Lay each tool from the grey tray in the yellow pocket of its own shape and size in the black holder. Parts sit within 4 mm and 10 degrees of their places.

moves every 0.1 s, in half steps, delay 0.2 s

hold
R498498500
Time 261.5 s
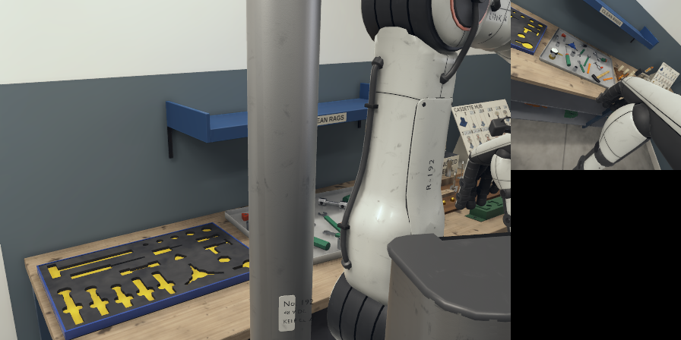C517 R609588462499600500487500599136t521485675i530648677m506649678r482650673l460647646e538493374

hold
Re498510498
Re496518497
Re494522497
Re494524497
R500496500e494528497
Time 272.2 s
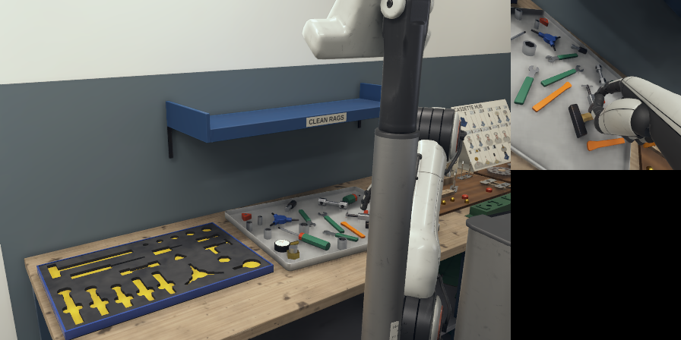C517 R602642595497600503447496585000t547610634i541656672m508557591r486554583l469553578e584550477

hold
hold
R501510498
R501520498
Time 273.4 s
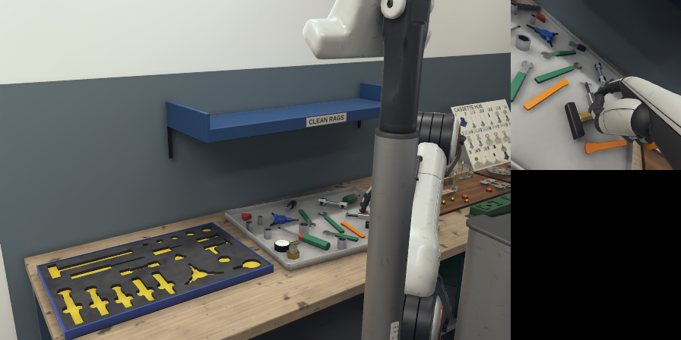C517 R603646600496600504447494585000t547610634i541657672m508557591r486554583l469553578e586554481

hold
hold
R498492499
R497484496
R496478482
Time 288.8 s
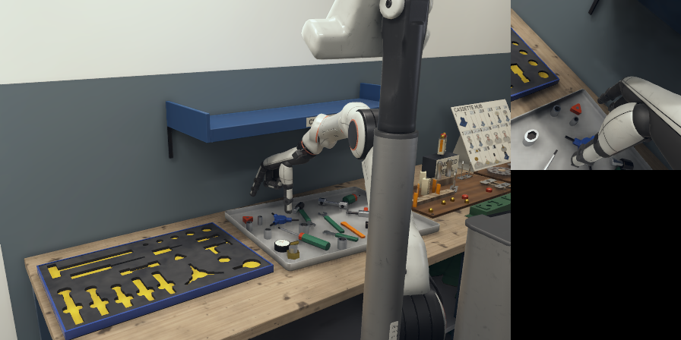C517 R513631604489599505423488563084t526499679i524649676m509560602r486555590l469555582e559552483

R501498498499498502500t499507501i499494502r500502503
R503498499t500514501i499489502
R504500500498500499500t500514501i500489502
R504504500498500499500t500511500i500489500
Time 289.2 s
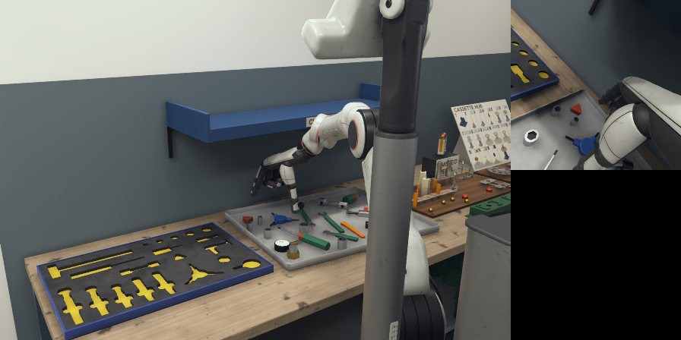C517 R513631604488599505423488563096t521487676i522647677m509562605r486556592l470555584e559552483

R504508502497498501500t500511500i500490500
R504510502497498501500t500511500i500490500
R505512503496498500500t500511500i500490500
R506512501t500510500i500490500
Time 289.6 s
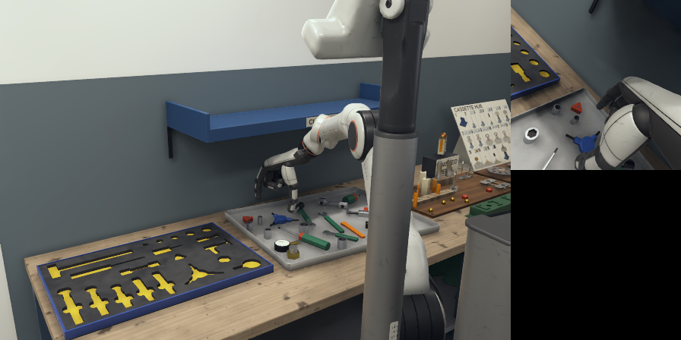C517 R513632604488599503423489562070t521505677i521630678m509562605r486557594l470555584e559553485

R508516502496498498500t500508498i500490499
R506516501496498500500t500508493i500490494
R507518504496498500500t500509487i500488486
R507518504496498500500t500507487i502489480
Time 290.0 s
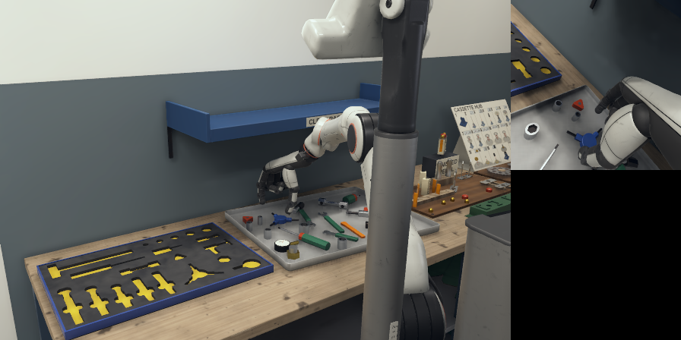C517 R514636605489599500422491561049t521519676i521617678m509562605r486557594l470555584e559555488

R507518504496498500500t500503493i501497491
R507518504496498500500t502504491i501499496
R507516504t502504493i501498497
R505514503497498501500t501502496i501498496
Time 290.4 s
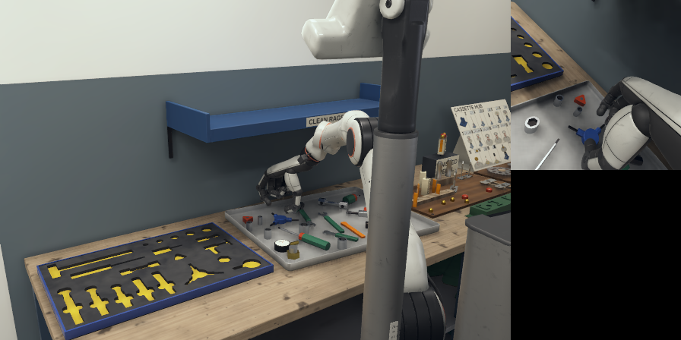C517 R516639606489599497421493561032t522528663i523602660m509562605r486557594l470555584e560558491

R504514500496498500500t500500499
R505514503496498498500t500500499
R504508502498498499500
R504508500
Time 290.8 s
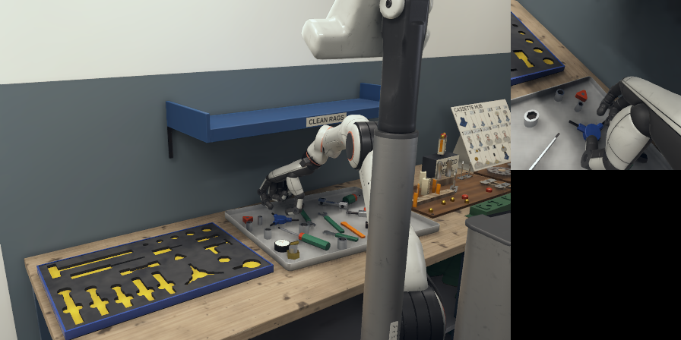C517 R517643607489599494420495559028t524532656i524601656m509562605r486557594l470555584e560561495

R502506501
R502504501498500499500
R501504498
R501502498
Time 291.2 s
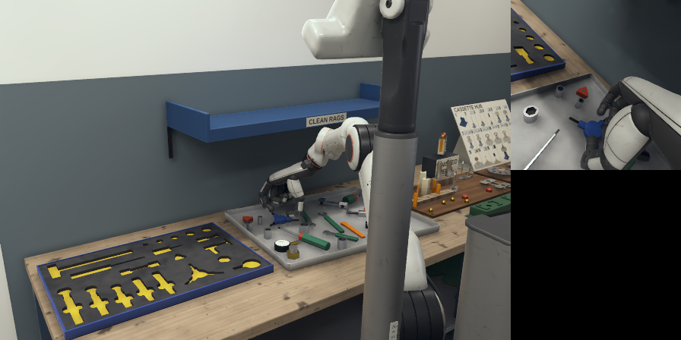C517 R518646607489599492419496559028t524532655i524601656m509562605r486557594l470555584e560562496

R501502498
hold
R501502498
hold
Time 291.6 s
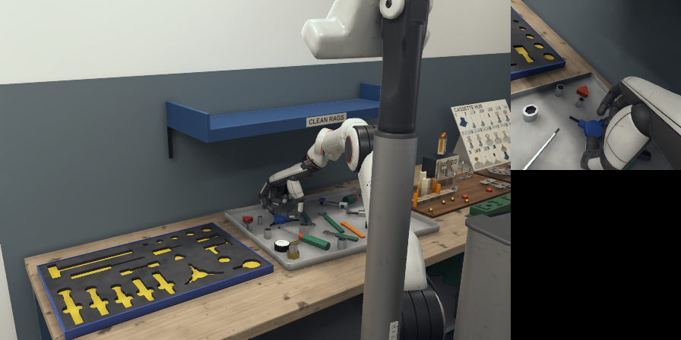C517 R518647607490599491419497559028t524532655i524601656m509562605r486557594l470555584e560563497

hold
hold
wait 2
R500510500500498500500
R500520500
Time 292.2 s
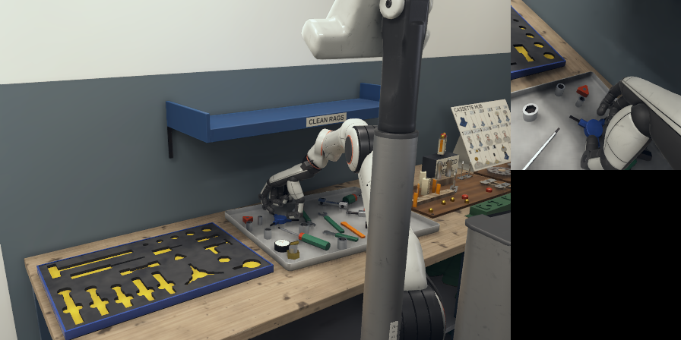C517 R518648607490599491419497559028t524532655i524601656m509562605r486557594l470555584e560563497

R501522498499498502500
R501512498
R501504498
hold
